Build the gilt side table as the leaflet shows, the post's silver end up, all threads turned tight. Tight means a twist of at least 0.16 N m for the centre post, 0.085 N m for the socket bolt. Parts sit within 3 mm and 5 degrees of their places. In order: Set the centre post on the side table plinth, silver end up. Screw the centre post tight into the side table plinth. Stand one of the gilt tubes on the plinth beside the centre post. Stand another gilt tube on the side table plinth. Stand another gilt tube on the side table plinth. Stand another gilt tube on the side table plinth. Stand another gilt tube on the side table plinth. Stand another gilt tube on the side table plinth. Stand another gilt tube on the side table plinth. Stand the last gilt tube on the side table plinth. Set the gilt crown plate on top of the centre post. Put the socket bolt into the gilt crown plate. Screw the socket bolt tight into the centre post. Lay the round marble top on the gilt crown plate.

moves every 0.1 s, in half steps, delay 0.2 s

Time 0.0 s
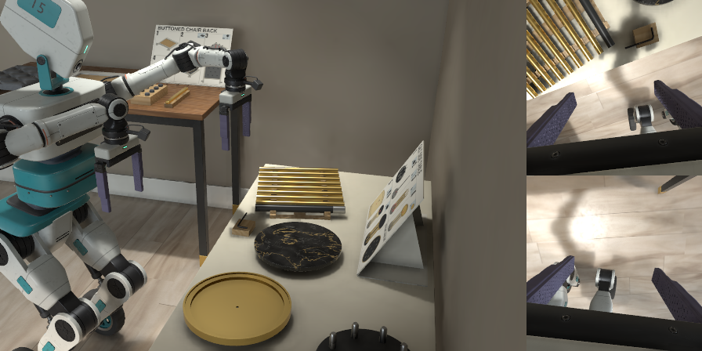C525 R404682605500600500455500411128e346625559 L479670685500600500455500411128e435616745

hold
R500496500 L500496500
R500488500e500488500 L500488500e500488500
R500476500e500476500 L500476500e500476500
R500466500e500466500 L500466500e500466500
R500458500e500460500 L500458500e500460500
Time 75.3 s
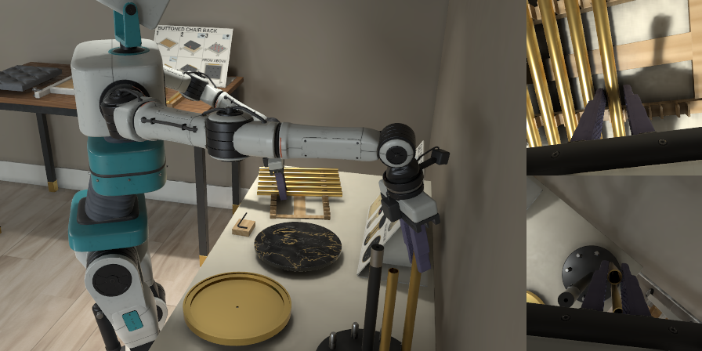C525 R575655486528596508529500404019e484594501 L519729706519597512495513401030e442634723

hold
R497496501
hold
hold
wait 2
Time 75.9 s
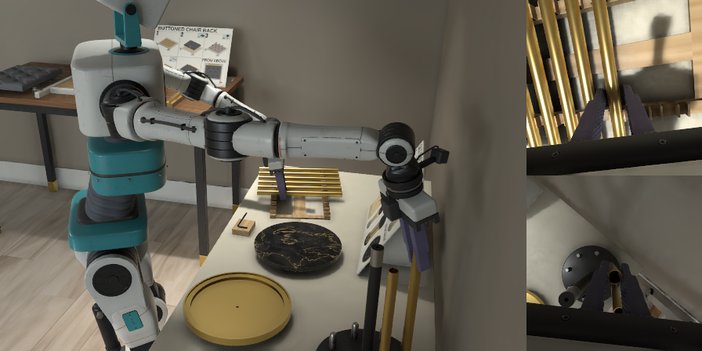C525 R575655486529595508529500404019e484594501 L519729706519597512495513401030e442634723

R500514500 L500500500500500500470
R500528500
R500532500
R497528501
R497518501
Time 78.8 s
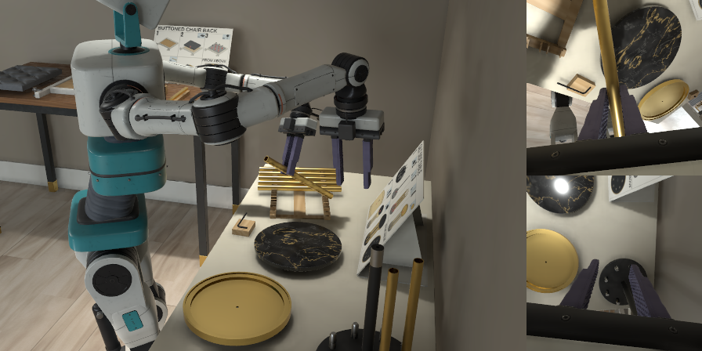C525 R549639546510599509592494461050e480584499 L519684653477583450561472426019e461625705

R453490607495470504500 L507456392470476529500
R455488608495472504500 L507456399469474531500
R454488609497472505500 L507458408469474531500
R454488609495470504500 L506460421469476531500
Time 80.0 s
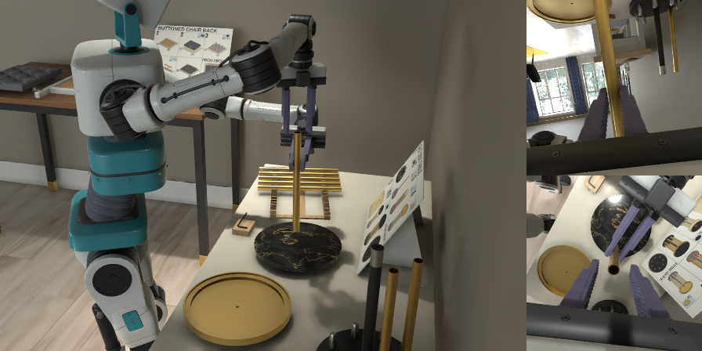C525 R522632608500600499598500522050e496573538 L522655605482519403598500482019e462639690

R501500498500500500460 L499486502
hold
R500500500500500500464
hold
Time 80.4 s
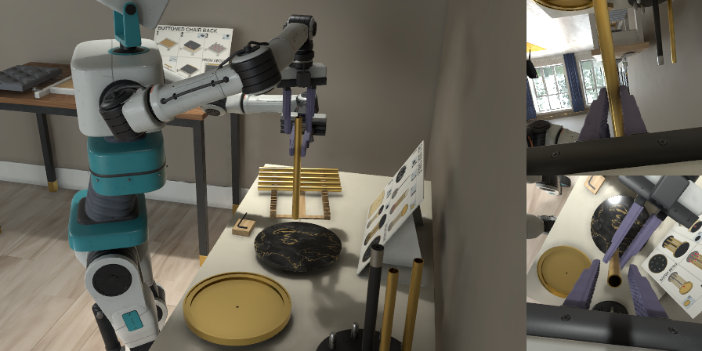C525 R523632607500600500598500522035e496573538 L522646605483519403598500482019e462637692

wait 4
L500500500499500502511
hold
hold
hold
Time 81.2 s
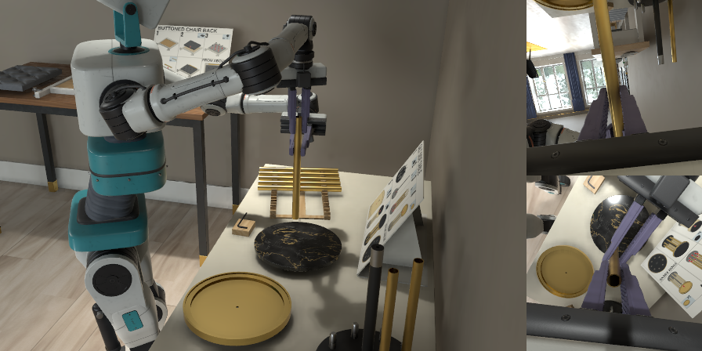C525 R523632607500600500598500522019e496573538 L522646605482518403598500482019e462637692

L504498523501500498500
L511490568504500497500
R497502476 L512496595513504489500
R493506433 L505518596526510478500
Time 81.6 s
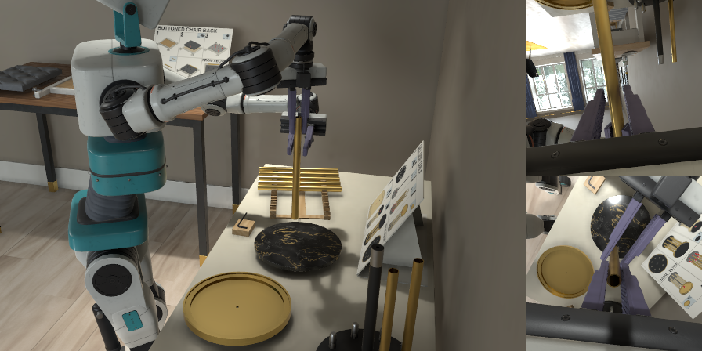C525 R523633607500600500598500522019e496573538 L523646606482518403598500482030e462637692

R491510399500502500500e473506408 L494542590536514472500
R490512390 L489558596539518471500e501462535
R492512393 L488566605535522473500e499464527
R498512394 L489568608531522476500e499472522
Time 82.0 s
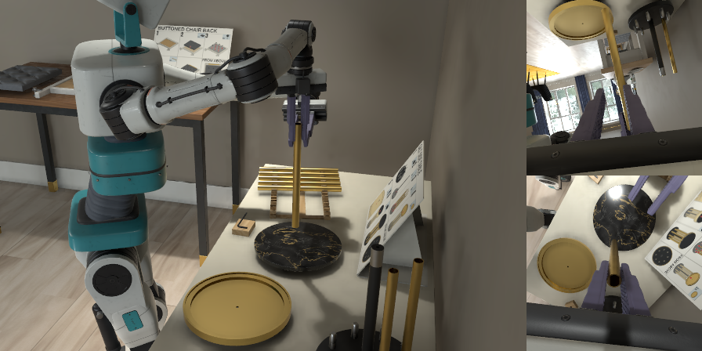C525 R522634594501600500598499521019e493574525 L524649627481537409596489475030e462629700

R501512394 L486570604530524478500
R502512392 L486570604532526479500
R504514393 L486572604533526477500
R508514393500502500500 L489572603531528476500
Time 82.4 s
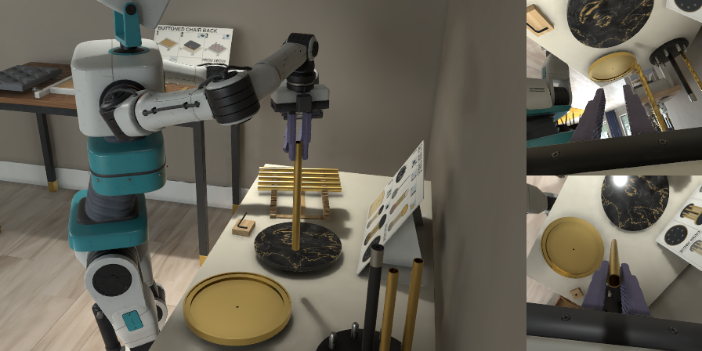C525 R521637571500600500598500521019e484579506 L521664651477562425588480456030e462623706

R512514395 L491574604531530476500
R514514396 L492574603533532477500
R516512395 L492572598533534477500e484498525
R518512396 L496568591531536476500
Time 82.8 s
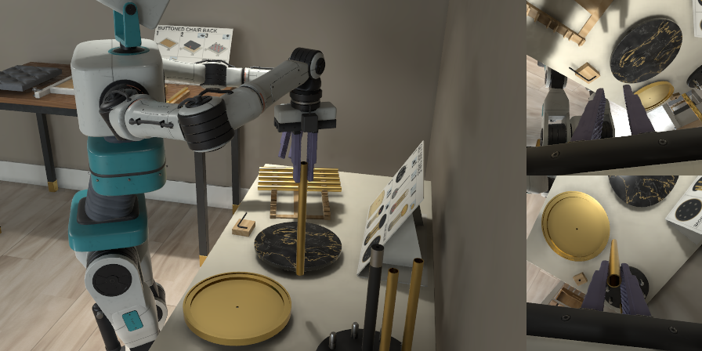C525 R523640547500600501598499520019e473587492 L518680674476582447572479434030e460622710

R522512396497502501500 L499564586530536475500
R527512396 L499560577530536475500
R529510397e481502489 L501556569528536474500
R530510398 L503552561526536473500
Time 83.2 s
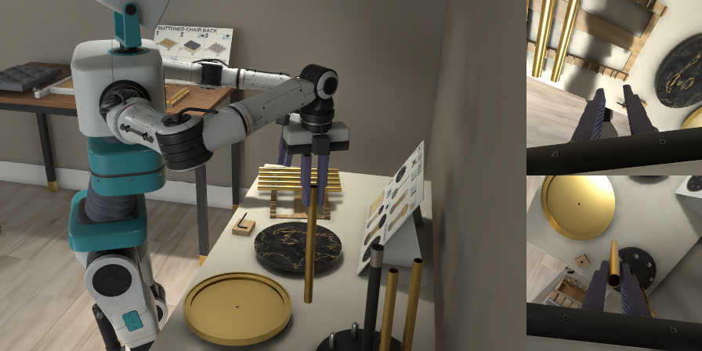C525 R527644524500600500598500520019e464592485 L517695694481595474548486413030e455623715

R537508399499502497500 L504546552526536473500
R543508400 L507542542526536473500e460504531
R546506402 L510538533524536472500e461502529
R552506405 L509536525524536472500
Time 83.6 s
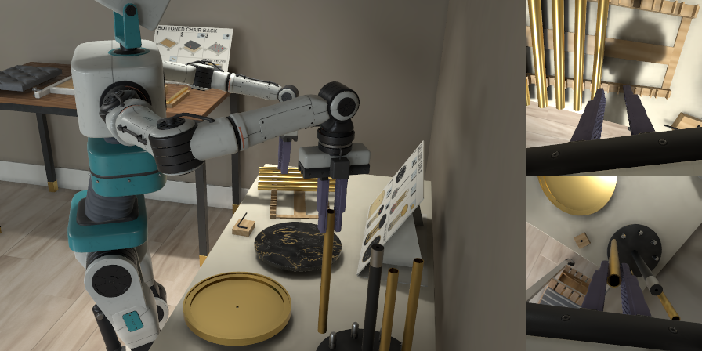C525 R534646501499600501598500519019e462593484 L518707708497600498520499402030e447626723

R541504429 L506526515519528478500
R522498469
L501500503501502498500
hold
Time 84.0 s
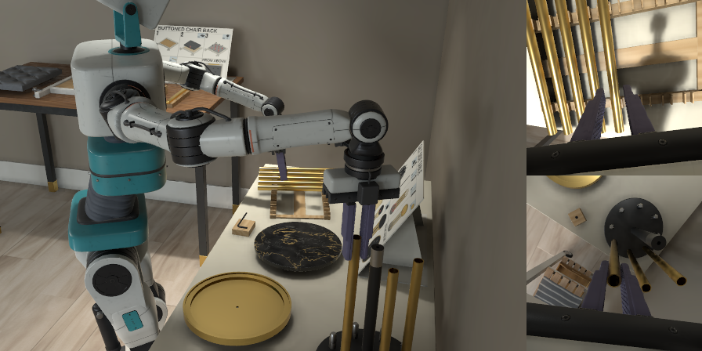C525 R543648481499600501598501519019e469591488 L519714714518598514495515401030e439627728

L500500500
hold
hold
R504498502
hold
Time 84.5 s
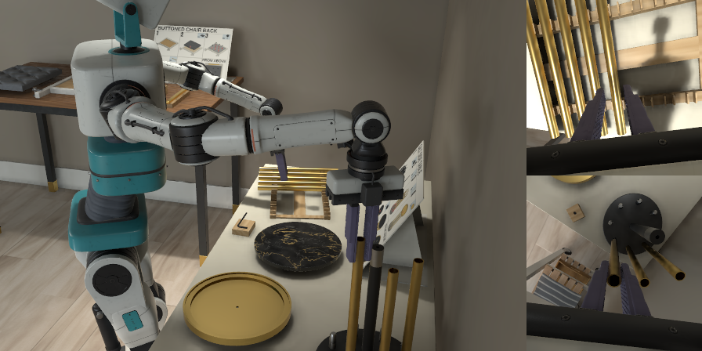C525 R544648481500600500598500519019e470591489 L519714714518597514494515401030e439627729

hold
hold
R499508502 L499520502
R499518502 L499542506499500497500
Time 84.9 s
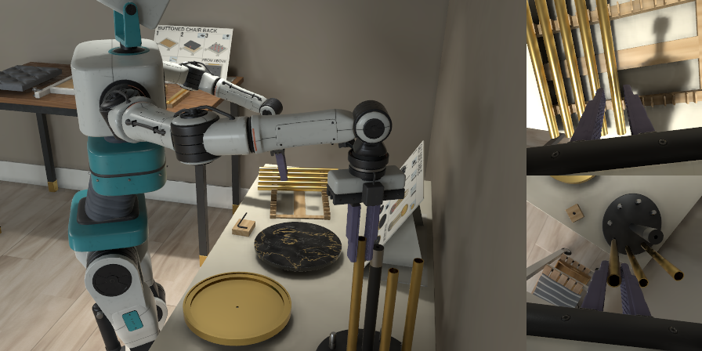C525 R544648481500600500598500519019e470591489 L519714714518597514495515401030e439627729

R498522499 L500550509
R498520499 L501546507
R500520500 L500542504
R500520500 L502536505
